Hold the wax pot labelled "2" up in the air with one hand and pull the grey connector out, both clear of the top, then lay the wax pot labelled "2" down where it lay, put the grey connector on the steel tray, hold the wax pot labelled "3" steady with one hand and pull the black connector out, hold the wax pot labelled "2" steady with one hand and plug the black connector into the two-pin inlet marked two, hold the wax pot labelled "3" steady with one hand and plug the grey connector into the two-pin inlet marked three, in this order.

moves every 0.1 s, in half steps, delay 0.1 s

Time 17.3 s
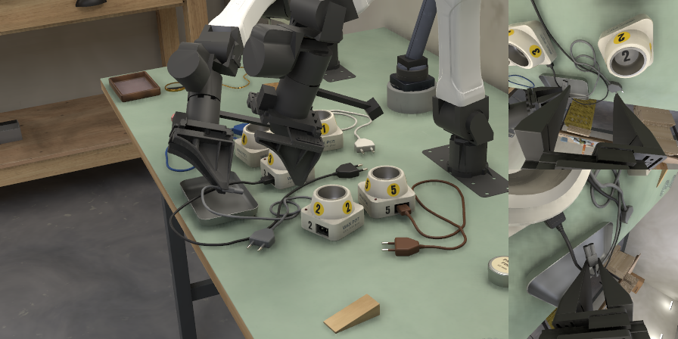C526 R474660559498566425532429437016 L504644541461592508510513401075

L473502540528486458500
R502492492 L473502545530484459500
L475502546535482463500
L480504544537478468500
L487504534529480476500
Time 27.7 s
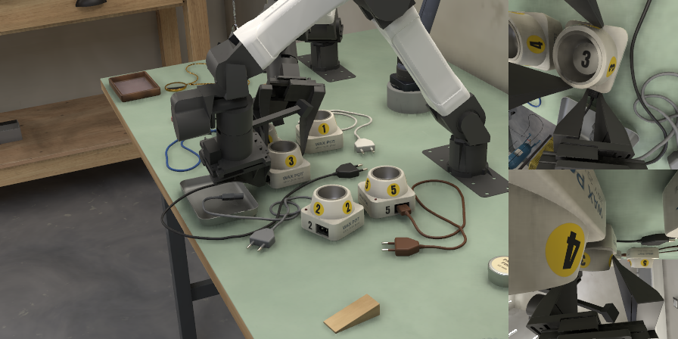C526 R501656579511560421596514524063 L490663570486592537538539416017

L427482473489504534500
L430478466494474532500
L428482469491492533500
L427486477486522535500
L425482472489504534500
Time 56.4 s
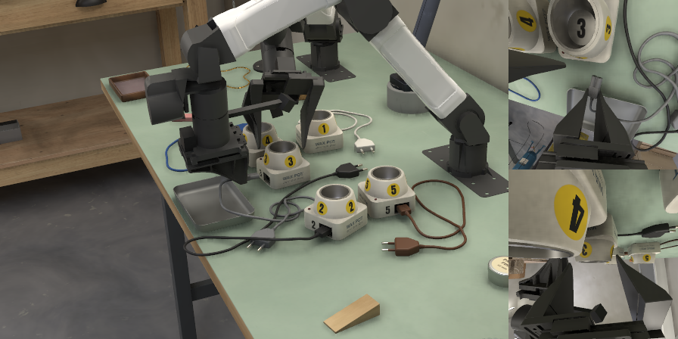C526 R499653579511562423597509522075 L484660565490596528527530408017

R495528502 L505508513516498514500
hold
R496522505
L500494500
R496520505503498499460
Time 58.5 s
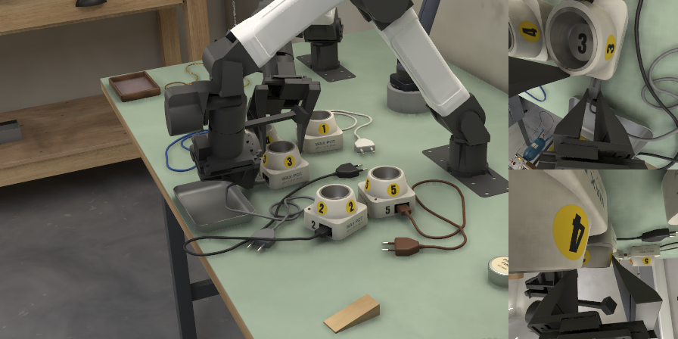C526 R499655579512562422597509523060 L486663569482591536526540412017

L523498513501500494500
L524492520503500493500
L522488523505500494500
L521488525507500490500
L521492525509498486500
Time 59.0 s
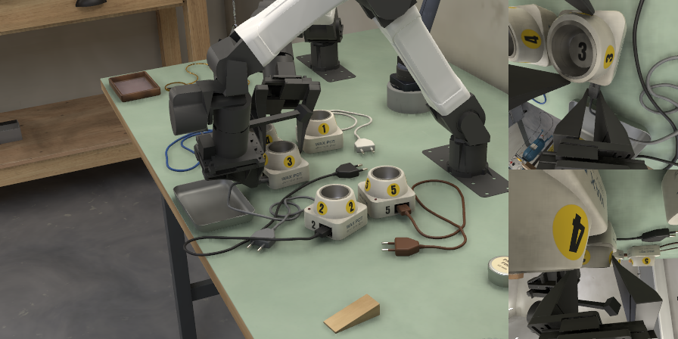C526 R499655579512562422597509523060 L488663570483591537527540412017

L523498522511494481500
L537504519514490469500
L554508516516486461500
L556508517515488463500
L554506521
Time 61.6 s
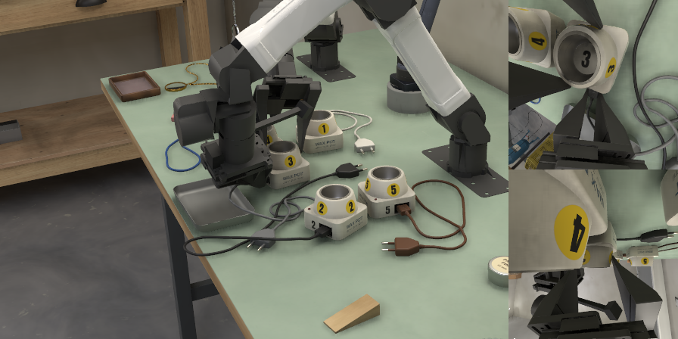C526 R498655579511562423597510523060 L492664571489590541537542417017

L726446578529480384500
L721442580530486386500
R353564542517542534500 L703444576532512396500
R409560535518530519500 L631472545519516434500
R467552529518514504500 L556502508504508473500
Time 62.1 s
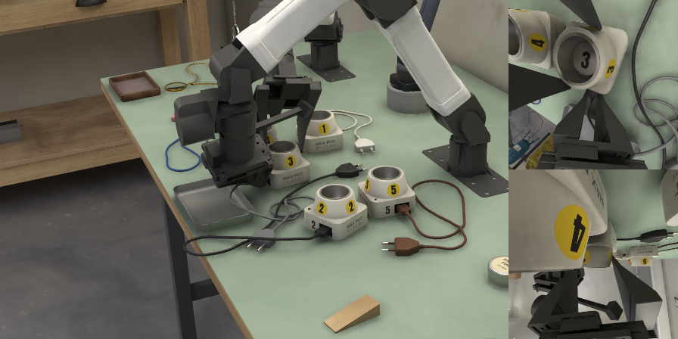C526 R498655579512562423597510523060 L492664571489590541538542418017

R490532517511508501500 L499510488494502499500
R499512506504504500500 L458510476487500518500
R500510504503504499500 L453510474486500520500
R500510504 L457510478
L478510490491502509500
L496510498496502500500
L500512500495502497500
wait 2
R450548528515518511500 L580496532508504459500
R404578546523530522500 L656480563521502421500
R368566543520540533500 L708458585529492394500
R335550538514548542500 L745440599534488373500
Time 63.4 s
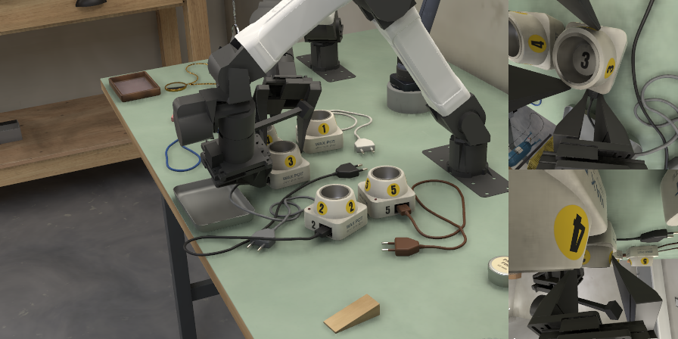C526 R499655579512562423597510523060 L492664571488591541538542418017

R329546538511548543500 L742430600540510375500
L732422598545530378500
L738426596542510374500
L746430593536480369500
L737424593538498374500
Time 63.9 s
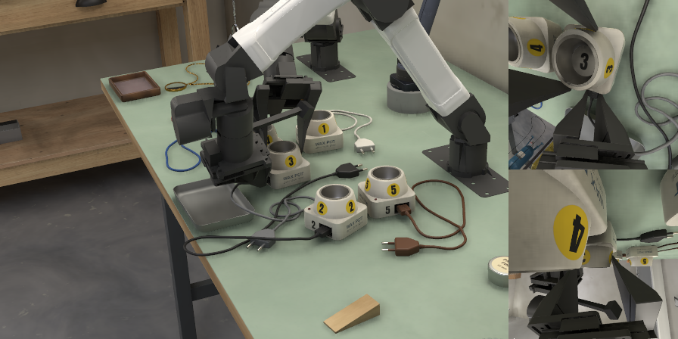C526 R498655579512562423597511523060 L493664572491591541536541416017

L729418596543528379500
L733422596542510376500
R329546538 L741428593537480372500
L733422592537498376500
L723418594544530381500
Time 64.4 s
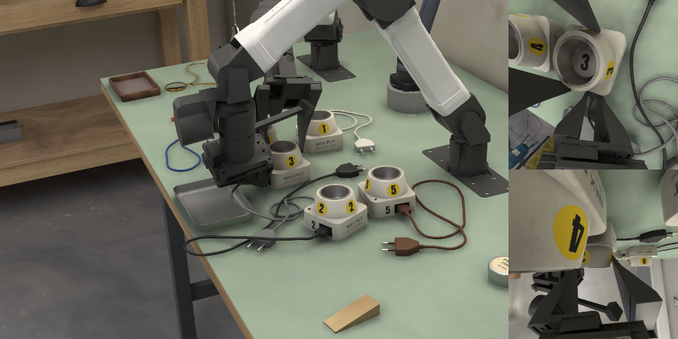C526 R498655579512562423597511523060 L493664572490591541541541419017

L726418593543524379500
R336548537512548541500 L726422588538500379500
R365550535515540534500 L686438570529494403500
R403554534516530523500 L638458550522496429500
R440558534518520513500 L590476530512498455500
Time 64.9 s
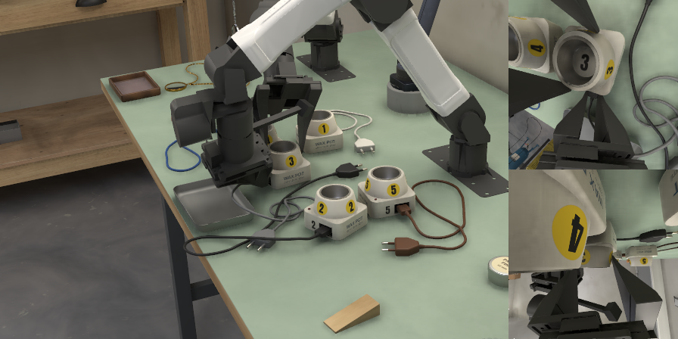C526 R499655579512562423597510523060 L493664572493591541537540417017

R472554531519512507500 L544494514505498480500
R492534518513506501500 L495498496497496503500
R504512506504502500500 L452498480489494524500
R507508503503502499500 L446498478487494527500
L453498483489496524500
L477502492493498510500
L499504497497498501500
L503504499498498499500
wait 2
R505508504503500499515 L501504498496498498513
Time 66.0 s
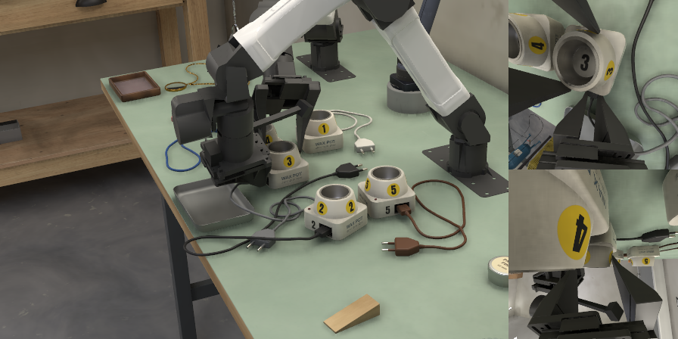C526 R500654579513562422597510524060 L491664571488591540536541416017

hold
R506508505 L501504498498498499500
hold
R505502504 L500498500
R500468504499500502500 L494470489499500502500
R496430505496500505500 L489436477498502504500
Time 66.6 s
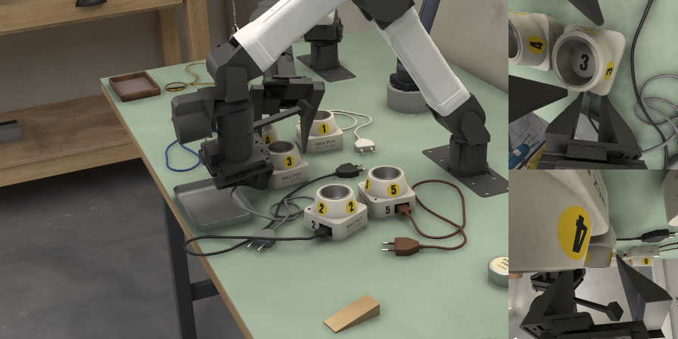C526 R500654579513562422597510524075 L491663570489591539537540416030

R498396510494500504500 L483418470498502504500
R498380514491500505500 L485420471500500500500
R500388520 L486428478
R499408522492500503500 L487440485502500496500
R499430522 L491454491
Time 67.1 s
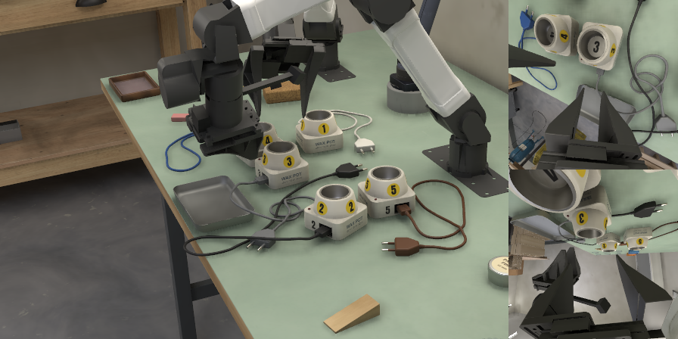C526 R500637583512561422597511524075 L487645565487591538536540416030

R498444519 L494466495
R496460514498500499500 L496482498
L499494497
R496474505
hold
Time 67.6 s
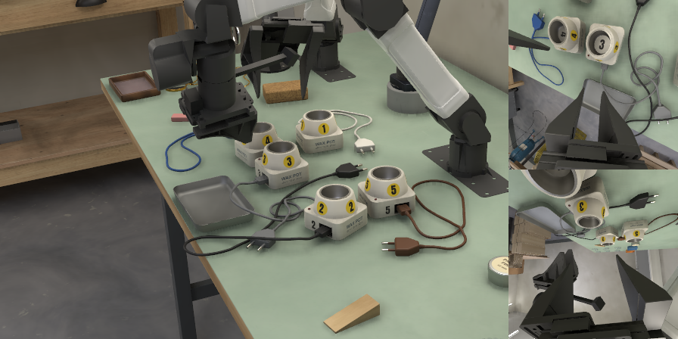C526 R500632586513561422597510523075 L486639565488591539536540416030

hold
hold
hold
hold
hold
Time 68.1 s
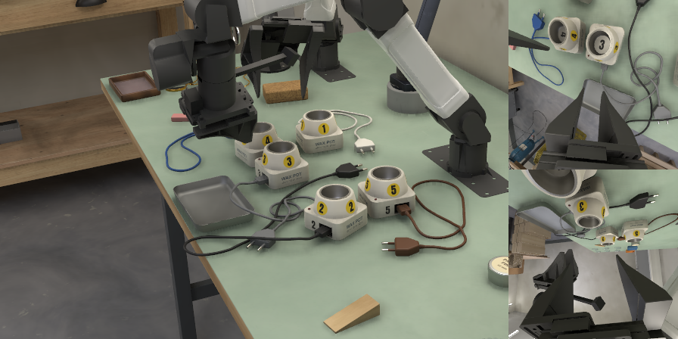C526 R500632586513561422597510523075 L486639565488591539536540416030

hold
hold
hold
hold
hold
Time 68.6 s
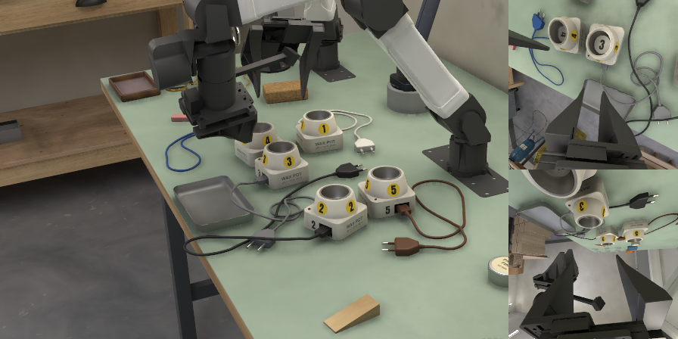C526 R500632586513561422597510523075 L486639565488591539536540416030

done
